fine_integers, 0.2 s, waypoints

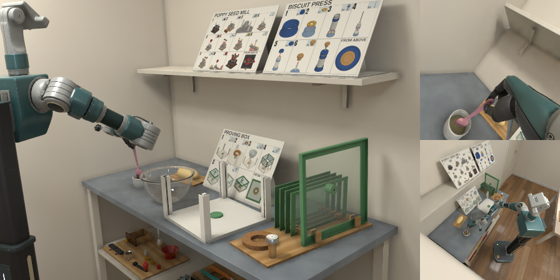R 630 -77 220, 43 1 -90, 90 -2 43, 0, tips 15 38 124, 16 54 125, 7 45 63, -10 43 56, -22 41 51. Base. Camera -1130 -1194 710, 90 37 -23, 36 -93 -5
63041,-7678,22035,19965,19673,4561,0,1535,3822,12353,1633,5393,12513,654,4499,6280,-998,4312,5585,-2162,4137,5128,0,0,0

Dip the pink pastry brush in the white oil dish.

63041,-7734,20399,19977,19692,4490,36,1677,5011,11906,1823,4399,12128,651,4441,6305,-1029,4258,5597,-2088,4051,5202,79,16,9
